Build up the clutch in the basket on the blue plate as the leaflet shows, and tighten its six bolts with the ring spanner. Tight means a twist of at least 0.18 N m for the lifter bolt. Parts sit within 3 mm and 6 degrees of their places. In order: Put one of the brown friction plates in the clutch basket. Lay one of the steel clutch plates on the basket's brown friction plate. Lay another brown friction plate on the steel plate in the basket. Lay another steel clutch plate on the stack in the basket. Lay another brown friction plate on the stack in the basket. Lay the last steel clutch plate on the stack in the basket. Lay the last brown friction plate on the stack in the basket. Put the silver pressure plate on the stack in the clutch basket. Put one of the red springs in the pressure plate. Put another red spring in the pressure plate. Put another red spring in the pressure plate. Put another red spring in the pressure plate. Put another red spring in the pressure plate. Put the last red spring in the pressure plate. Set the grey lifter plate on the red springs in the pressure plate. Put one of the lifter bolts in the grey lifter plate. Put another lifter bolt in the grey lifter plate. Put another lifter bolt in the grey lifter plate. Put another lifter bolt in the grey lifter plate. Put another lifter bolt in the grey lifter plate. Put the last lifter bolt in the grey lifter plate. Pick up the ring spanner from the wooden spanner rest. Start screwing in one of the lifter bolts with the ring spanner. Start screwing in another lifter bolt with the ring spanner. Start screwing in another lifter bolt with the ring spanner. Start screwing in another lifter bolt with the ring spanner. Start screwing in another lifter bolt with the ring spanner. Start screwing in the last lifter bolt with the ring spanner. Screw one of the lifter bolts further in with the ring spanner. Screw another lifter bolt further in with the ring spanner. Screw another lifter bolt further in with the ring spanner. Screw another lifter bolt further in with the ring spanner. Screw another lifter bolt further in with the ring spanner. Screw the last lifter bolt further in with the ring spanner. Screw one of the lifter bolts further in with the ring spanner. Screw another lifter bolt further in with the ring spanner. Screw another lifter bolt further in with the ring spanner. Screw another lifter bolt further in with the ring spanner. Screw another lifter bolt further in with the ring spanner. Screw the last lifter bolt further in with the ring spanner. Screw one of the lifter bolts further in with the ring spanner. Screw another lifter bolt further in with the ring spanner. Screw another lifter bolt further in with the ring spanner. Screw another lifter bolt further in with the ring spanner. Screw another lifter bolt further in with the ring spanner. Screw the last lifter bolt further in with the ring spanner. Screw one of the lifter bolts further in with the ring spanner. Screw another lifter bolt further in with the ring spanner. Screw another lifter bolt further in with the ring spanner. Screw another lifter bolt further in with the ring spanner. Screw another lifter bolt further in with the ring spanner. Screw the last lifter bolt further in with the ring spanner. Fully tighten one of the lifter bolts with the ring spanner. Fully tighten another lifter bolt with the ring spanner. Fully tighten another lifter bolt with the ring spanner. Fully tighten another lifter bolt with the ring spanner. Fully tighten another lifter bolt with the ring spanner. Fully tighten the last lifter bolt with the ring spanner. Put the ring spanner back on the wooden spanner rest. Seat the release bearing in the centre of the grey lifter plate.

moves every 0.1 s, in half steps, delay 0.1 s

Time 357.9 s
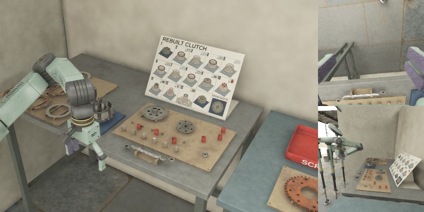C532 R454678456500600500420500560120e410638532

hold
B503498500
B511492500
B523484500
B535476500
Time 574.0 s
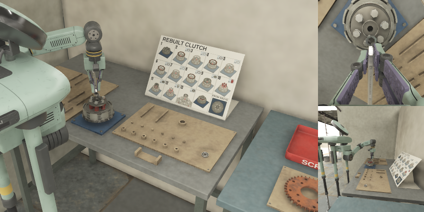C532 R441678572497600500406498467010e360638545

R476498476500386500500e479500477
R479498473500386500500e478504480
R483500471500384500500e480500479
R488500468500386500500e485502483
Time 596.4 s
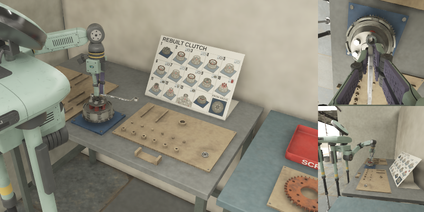C532 R445679565499599487532513594010e362636545

R496502488512502494500
R497502490528500488500e462520479
R498502492528500488500e467524483
hold
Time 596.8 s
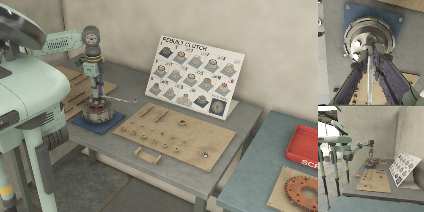C532 R444680564504600501533498594011e358637542

hold
R499500498497504499500
R495500494499524498500
R490502489501550497500
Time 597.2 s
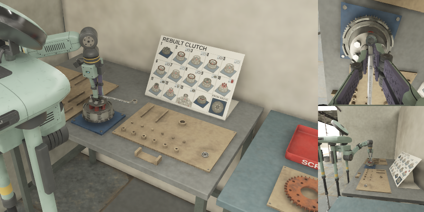C532 R444680563505600503535495593011e355639541

R484502486499582498500
R479500486498608501500e490544512
R475500490499618503500e491522500
R474500493501620502500e488506490
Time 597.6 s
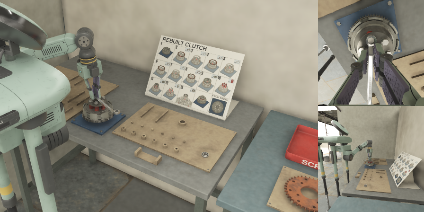C532 R441680561508600499583494555011e353648544

R473500500501618502500e491502491
R474500507501620502500e495498494
R477500512501618502500e497494495
R480500517501618502500e499486494
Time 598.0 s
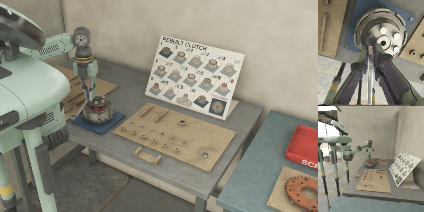C532 R436680560504600493594494466011e351649542

R483500520502620499500e503478492
R488500524502618499500e504476494
R493500526502620499500e508478498
R499500528502620499500e513480503
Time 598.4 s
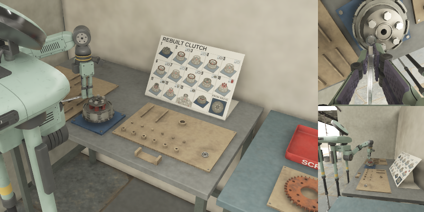C532 R433680563498600492547494412011e351646541

R506500529504624498500e514484506
R511500526503626496500e514490511
R516500523501624497500e517490511
R521500519501624497500e516490510
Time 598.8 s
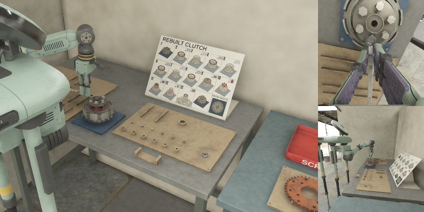C532 R433680569493600496461494408011e354643542

R525500514501624497500e514500513
R529500508501624497500e513500511
R530500502499626498500e514510518
R529500496499626498500e507504510
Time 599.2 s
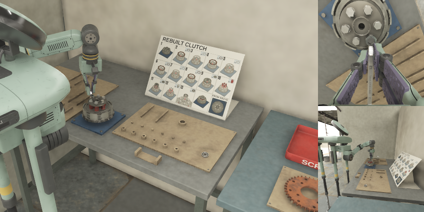C532 R437680572493600504402494480011e358642546

R529500490498628496500e505510509
R526500485496624497500e500510504
R521500485497608499500e502522513
R515500486497584499500e502522513
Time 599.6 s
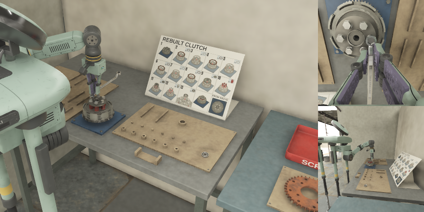C532 R442680571497600507417494555011e359644547

R509494491497550499500e500506504
R503486496497518499500e500490496
R500482500499484498500
R496490502500460500500
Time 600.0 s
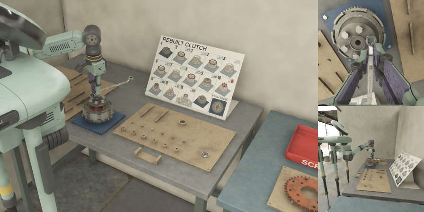C532 R443679570500600506435495576011e359645548

R491498505502430499500
R487500505502404499500e497466477
R482498500500388500500e497480486
R482498496499382498500e498492492
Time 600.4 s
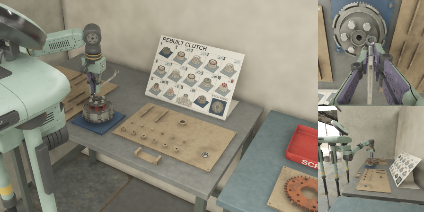C532 R441678570496600506405494531011e359639544

R481500489500382500500e494498492
R481500485500382500500e490498489
R483500480500380500500e488502490
R485498476500382500500e486504489
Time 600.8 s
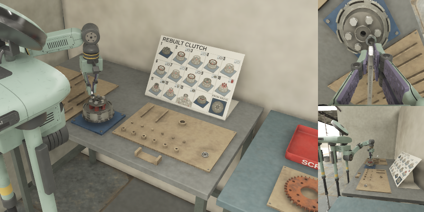C532 R437678568493600501413495450011e358638542

R490500471500380500500e486502487
R492498468500380500500e486502487
R499500467501384502500e486500487
R502500465500382500500e492500488
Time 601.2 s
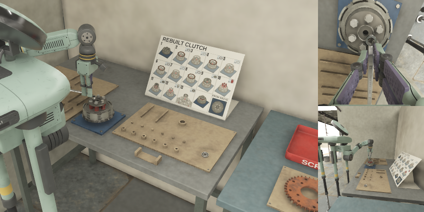C532 R435678562495600496481495402011e355638540

R508500467500384500500e491502491
R513498469500386500500e494498492
R517500471498386501500e497496495
R522500473498386501500e500500500
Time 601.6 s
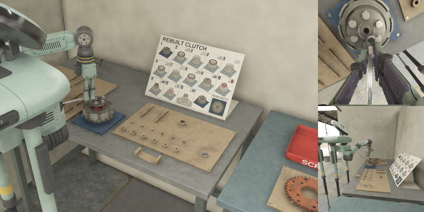C532 R438678554501600494567495426011e352638537

R524498476498388501500e504506507
R526500480499388498500e506504508
R528500485498386501500e513502516
R532498492497388508500e531494529
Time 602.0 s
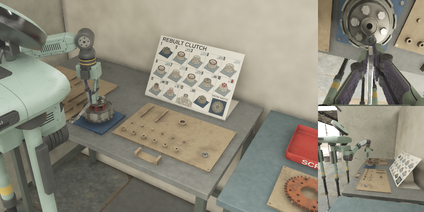C532 R442678551505600496599494486011e353638538

R533500499496386513500e546494542
R530500510494384514500e545496540
R524500517491388514500e539494532
R517502520489410513500e530502527
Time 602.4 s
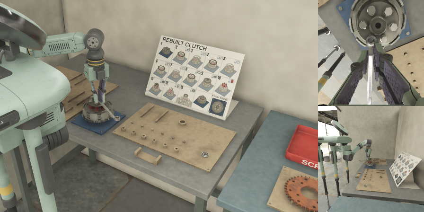C532 R449678552499600493571505570011e362637546

R511504517488438508500e520500517
R505506509491466505500e508500507
R500504500498488501500e499498498
R496502493
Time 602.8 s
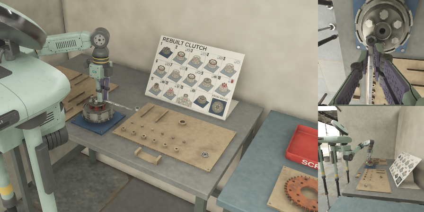C532 R451679554498599487548512587011e365637548

R495502491509500495500
R495502491520500487500
R495502491527500482500
R497500495518500486500
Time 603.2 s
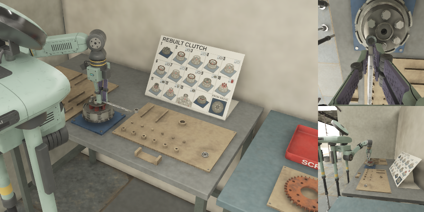C532 R450680552505600501548497588011e359637543

hold
hold
R495502496497524499500
R489502492499554498500
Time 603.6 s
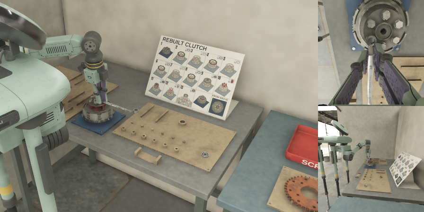C532 R450680552506600503549494587011e358638542

R481502489499584498500e496570531
R477502490500608500500e496558522
R475502495498618501500e492530506
R473500500501618502500e490500489
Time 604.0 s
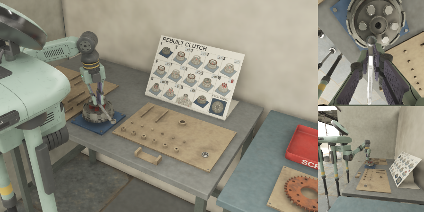C532 R446680550508600498592493539011e356649547

R474500507501616502500e492492488
R476500510503618501500e494488488
R479500515503618501500e499490494
R483500520503616501500e501482493
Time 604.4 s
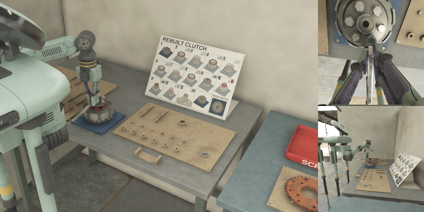C532 R441680550504600492591493458011e354649545

R488500524503616501500e504472491
R493500526502618499500e506474495
R499500528502618499500e511474499
R505500527502620499500e516488510
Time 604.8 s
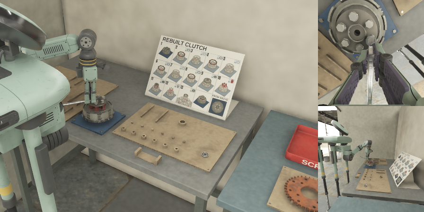C532 R438680554497600492529493405011e355646544

R511500526502620499500e517482507
R516500523501624497500e516488510
R521500519501622497500e515488508
R523500515500622496500e517496511
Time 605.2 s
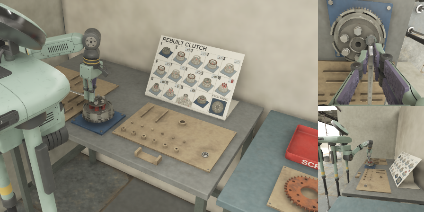C532 R439680559491600497446493416011e358642546

R527500509501624497500e516502514
R529500503499626498500e515500512
R529500496499624498500e513496507
R529500490497622499500e509510513
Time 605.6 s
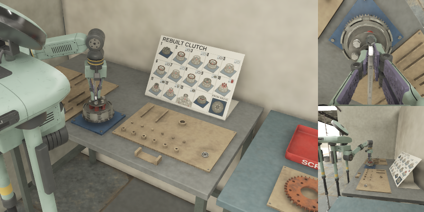C532 R444680562493600505401493487011e361642548

R526500485499626498500e505510509
R522500482497624499500e500510504
R518500482497608499500e498506501
R512500485497582499500e503518510
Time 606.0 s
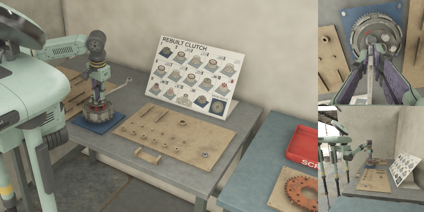C532 R449680560499600509427493568011e362643550

R506494490497550499500
R503484496497516499500
R499484503497484499500
R497490511500460500500
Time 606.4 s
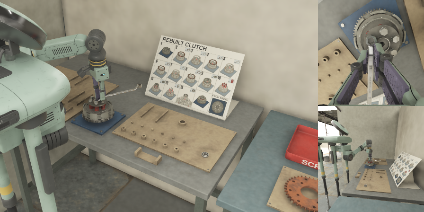C532 R450679558501600507449495586010e363646551

R491498518500432500500
R486498525502404499500
R479500524502388499500e495470478
R477498521502386499500e497484486
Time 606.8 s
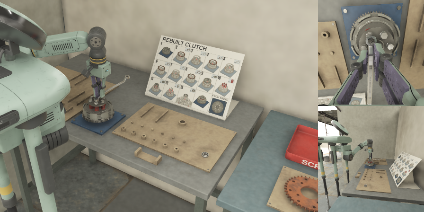C532 R448678562497600507412494548011e362639547

R475500517500384500500e495500496
R475500513500386500500e495500494
R477500507502384499500e493504495
R479498502502384499500e491500491
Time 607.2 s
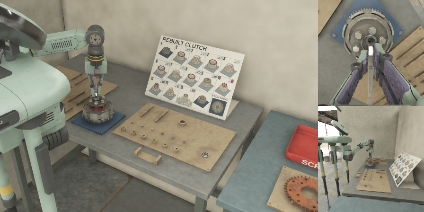C532 R443678565493600503406494468011e361637545

R480498497500382500500e488500490
R483500493500382500500e487500489
R488500490500382500500e488504490
R494500488501386502500e488502490
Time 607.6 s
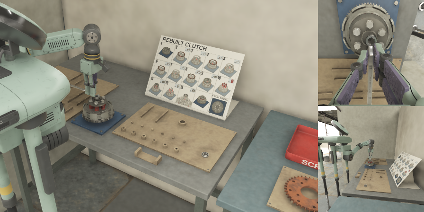C532 R439678564494600496471494404010e358638543

R498498487500386500500e489504492
R503498487500384500500e492504493
R508500489500382500500e492502493
R512500492498386501500e495496491
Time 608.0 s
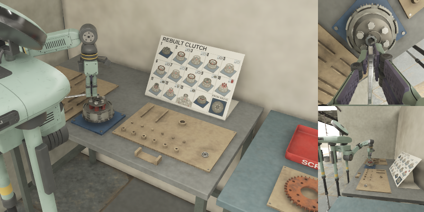C532 R439678562498600493542494409010e356638541

R517500494498384501500e497496495
R521500498500382500500e501502502
R523498502500386500500e503508510
R523498506500384500500e505506511
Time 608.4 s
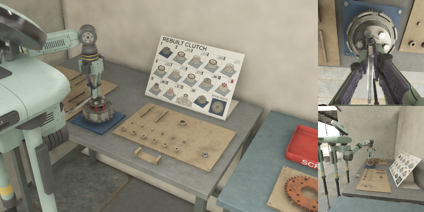C532 R443678561505600494598494479010e355638541

R524500512498384505500e518498518
R527500518497382511500e533496530
R528500524493382513500e542490533
R524500524490382512500e539490527
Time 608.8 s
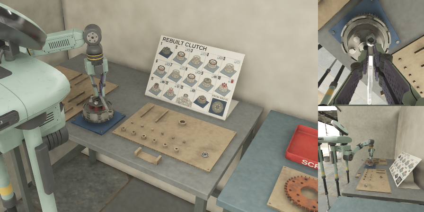C532 R448678564503600496587499549010e359638544

R516500523488398511500e530490518
R510502520487420509500e524506521
R506504512489450505500e514512518
R503506505e505512509
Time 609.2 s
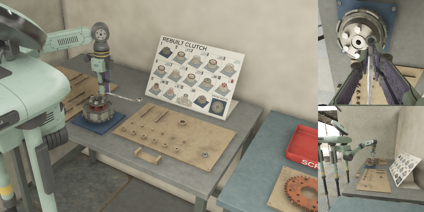C532 R451679568500599489538510592010e366637549

R499504498500496500500
R496502493504500498500
R497502490512500494500
R497502490526500489500
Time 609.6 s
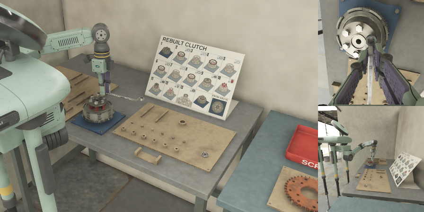C532 R451679568501599490533509594011e366638550

R498502492526500489500
R499500494514500493500
hold
hold
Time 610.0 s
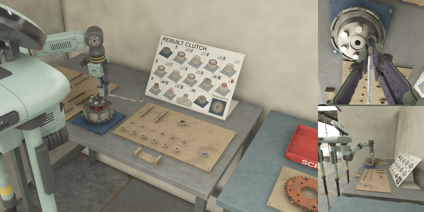C532 R450680567507600505534493594010e360638545

R495502496499524498500
R490502489498552496500
R482502487498586496500
R477502487497608499500e492556520
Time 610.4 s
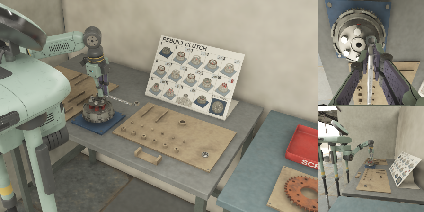C532 R449680566509600503555492583010e359641545

R475502490499618503500e496538513
R475502495499620503500e497514504
R474500502499616503500e497502499
R474500507501616502500e498486492
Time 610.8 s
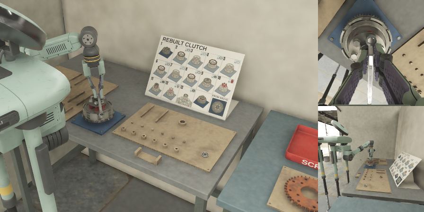C532 R445680563508599495599492514010e357650548

R477500512503616501500e500480491
R480500517503618501500e504480495
R484500522501620502500e510482502
R490500523503616501500e513480503
